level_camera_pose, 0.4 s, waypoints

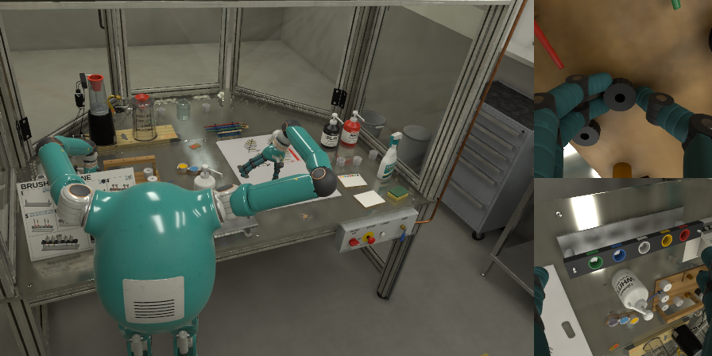R 76 991 1391, -41 91 -2, -85 -39 -34, 126, tips 0 -75 146, 12 74 147, -12 74 147. L -650 1308 1599, 1 100 0, 14 0 99, 18, tips 0 18 145, 12 -17 146, -12 -18 146. Base. Camera 1334, 6 58 81, 99 -11 0
R519748598459591498415461466126t500500500i500500500m500500500 L338827650501600500514500599018t500500500i500500500m500500500 B500500500

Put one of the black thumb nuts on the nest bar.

L337828650501600500514500599029t500504500i500494500m500494500
